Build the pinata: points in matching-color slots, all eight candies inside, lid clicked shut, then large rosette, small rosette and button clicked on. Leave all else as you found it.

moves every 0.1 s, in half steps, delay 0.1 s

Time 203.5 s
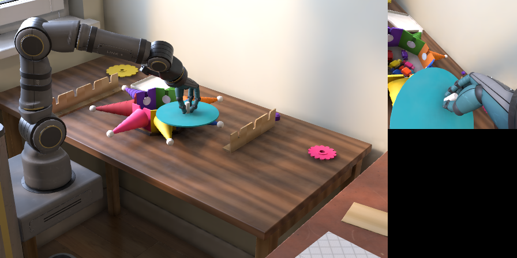C528 R500681629500600500573500568006t513529604i520547606m505548605e404622604

R421488633502488501500
R429490620502490501500
R443492598502492501500
R458494571
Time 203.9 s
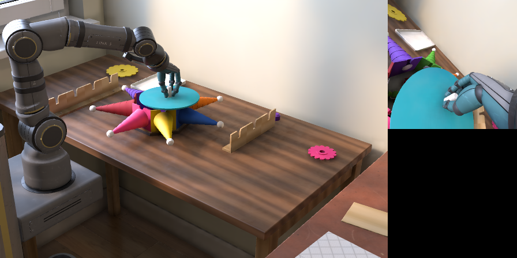C528 R485679654501600500568500573006t513529604i520547606m505548605e398623601

R473496545500496503500
R486496525
R495498514
Rt500515494
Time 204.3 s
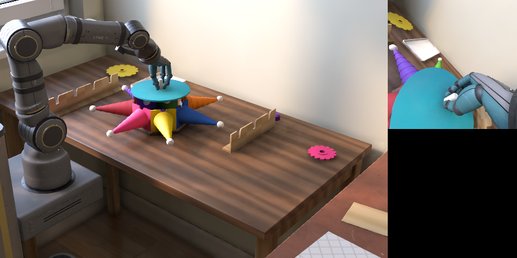C528 R479679663500600500566500575006t513529604i520547606m505548605e397623602

hold
hold
R501500498
hold
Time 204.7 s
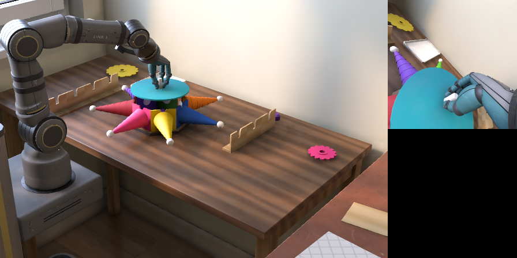C528 R479678664499600500566500575006t513529604i520547606m505548605e398622602

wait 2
R500508500502500497500
R498516499505500496500
R497524500507500498500
R497526500507500498500
